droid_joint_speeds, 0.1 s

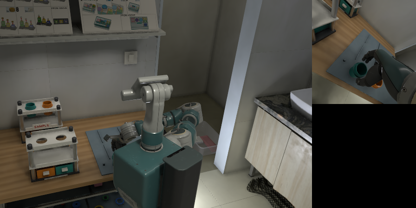R joints 76 62 -95 129 36 -81 94, 468 -192 87, 0 0 -100, 95 -33 0, 62, tips 15 8 124, 24 85 125, 6 85 125, -10 40 66, -21 39 59. Torso joints 686. Base. Camera -563 638 1092, 61 -64 -47, -70 -71 7

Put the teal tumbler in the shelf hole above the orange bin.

[-0.07, -0.01, 0.01, -0.02, -0.06, 0.01, 0.01, 0.35, 0.000, 0.000, 0.000, 0.000, 0.000, 0.000, 0.000, 0.000, 0.000, 0.000, 0.000, 0.000, 0.000, 0.000, 0.000, -0.001, 0.000, 0.000, 0.00]
